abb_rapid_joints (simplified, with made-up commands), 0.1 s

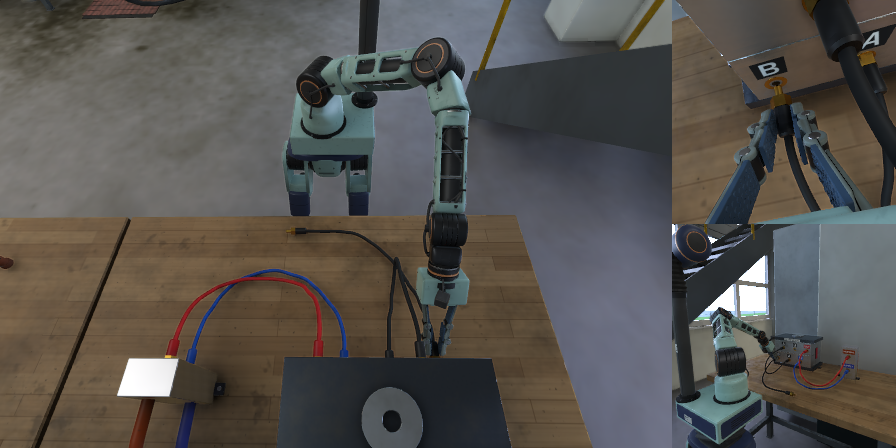R joints -62 61 -54 84 59 23 -8, 705 287 75, 64 0 -77, 1 -100 0, 19. Torso joints 427. Base. Camera 873 88 865, -53 -4 -85, -3 100 -3
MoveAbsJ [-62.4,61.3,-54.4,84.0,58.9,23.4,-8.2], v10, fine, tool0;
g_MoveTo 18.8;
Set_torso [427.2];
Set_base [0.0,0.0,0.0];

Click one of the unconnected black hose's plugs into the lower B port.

MoveAbsJ [-61.3,62.6,-54.6,81.6,58.6,23.8,-7.3], v100, fine, tool0;
g_MoveTo 0.2;
Set_base [0.1,0.0,0.0];
